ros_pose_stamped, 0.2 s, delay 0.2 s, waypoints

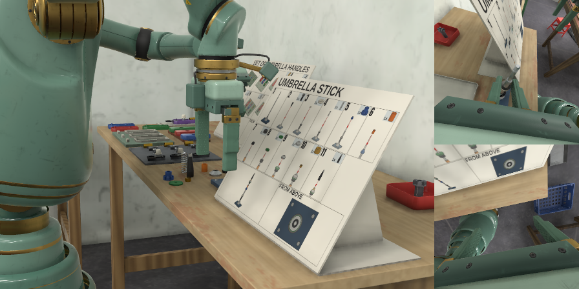R 291 -406 162, 0 0 -100, 0 -100 0, 110. L 472 -60 180, 1 -74 -68, -100 -1 0, 21. Base. Camera -28 -1226 353, 36 91 -19, 93 -36 1
right_pose: {position: {x: 0.2906, y: -0.4065, z: 0.1616}, orientation: {x: 1.000, y: 0.000, z: 0.000, w: 0.000}}
right_gripper: {position: 0.1100}
left_pose: {position: {x: 0.4724, y: -0.0599, z: 0.1795}, orientation: {x: 0.649, y: -0.646, z: 0.286, w: 0.284}}
left_gripper: {position: 0.0207}
base: {forward: 0.0000, left: 0.0000, turn_left: 0.000}

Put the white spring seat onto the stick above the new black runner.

right_pose: {position: {x: 0.2907, y: -0.4071, z: 0.1613}, orientation: {x: 1.000, y: 0.000, z: 0.000, w: 0.000}}
left_pose: {position: {x: 0.4728, y: -0.0600, z: 0.1340}, orientation: {x: 0.646, y: -0.648, z: 0.285, w: 0.285}}
left_gripper: {position: 0.0126}
base: {forward: -0.0001, left: 0.0000, turn_left: 0.001}
